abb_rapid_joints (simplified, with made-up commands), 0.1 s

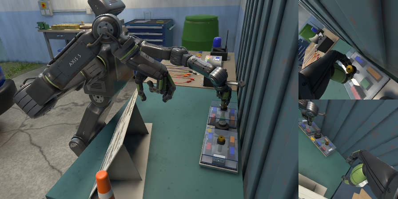R joints 131 83 -91 102 100 -91 7, 403 -419 383, 0 0 -100, 97 26 0, 46, tips 15 16 124, 24 77 126, 6 77 125, -10 40 66, -21 39 59. L joints 81 0 -85 46 48 -103 114, 621 91 97, 0 -1 -100, -32 -95 1, 21, tips 15 -29 124, 24 -65 125, 6 -65 125, -10 -41 65, -21 -39 59. Torso joints 466. Base. Camera 569 -921 660, -30 83 -48, 95 31 -5
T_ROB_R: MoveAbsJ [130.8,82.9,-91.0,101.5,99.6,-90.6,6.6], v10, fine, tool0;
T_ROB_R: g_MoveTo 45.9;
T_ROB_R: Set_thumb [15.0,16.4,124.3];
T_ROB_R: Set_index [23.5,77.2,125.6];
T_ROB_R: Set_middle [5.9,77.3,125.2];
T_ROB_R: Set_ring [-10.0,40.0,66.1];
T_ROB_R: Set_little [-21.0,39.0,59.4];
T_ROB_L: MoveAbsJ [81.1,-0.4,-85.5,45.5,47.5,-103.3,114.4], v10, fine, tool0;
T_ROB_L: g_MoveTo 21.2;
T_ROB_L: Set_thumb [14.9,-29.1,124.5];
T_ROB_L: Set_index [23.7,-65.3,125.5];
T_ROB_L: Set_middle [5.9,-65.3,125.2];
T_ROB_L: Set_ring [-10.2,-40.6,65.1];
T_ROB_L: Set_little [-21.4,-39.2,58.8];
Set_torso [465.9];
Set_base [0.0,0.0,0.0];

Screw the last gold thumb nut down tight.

T_ROB_R: MoveAbsJ [130.8,82.9,-90.9,101.6,99.6,-90.6,6.7], v10, fine, tool0;
T_ROB_R: Set_thumb [15.1,15.6,124.3];
T_ROB_R: Set_index [23.6,77.3,125.6];
T_ROB_R: Set_ring [-10.1,40.3,65.8];
T_ROB_R: Set_little [-20.7,39.0,59.6];
T_ROB_L: MoveAbsJ [80.8,6.7,-86.4,58.9,45.8,-98.6,106.9], v600, fine, tool0;
T_ROB_L: g_MoveTo 5.2;
T_ROB_L: Set_thumb [15.7,-41.1,121.0];
T_ROB_L: Set_index [23.1,-60.2,123.8];
T_ROB_L: Set_middle [6.0,-61.6,123.5];
T_ROB_L: Set_ring [-10.2,-40.6,62.1];
T_ROB_L: Set_little [-20.6,-39.9,56.5];
Set_base [0.0,0.1,0.0];
